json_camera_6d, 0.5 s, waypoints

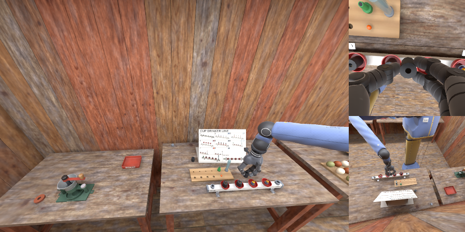R 491 386 791, 0 87 50, 100 -3 5, 21, tips 0 -22 177, 15 21 178, -15 21 178. Base. Camera 885, -1 -87 -50
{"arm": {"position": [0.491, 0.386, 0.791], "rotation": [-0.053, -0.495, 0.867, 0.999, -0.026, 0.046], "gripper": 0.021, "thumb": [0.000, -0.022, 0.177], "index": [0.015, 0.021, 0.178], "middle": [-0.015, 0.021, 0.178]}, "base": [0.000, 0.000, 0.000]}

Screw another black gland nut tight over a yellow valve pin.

{"arm": {"position": [0.545, 0.397, 0.770], "rotation": [-0.240, -0.477, 0.846, 0.971, -0.122, 0.207], "gripper": 0.006, "thumb": [0.000, -0.016, 0.175], "index": [0.015, 0.015, 0.176], "middle": [-0.015, 0.017, 0.177]}, "base": [0.000, 0.000, 0.000]}
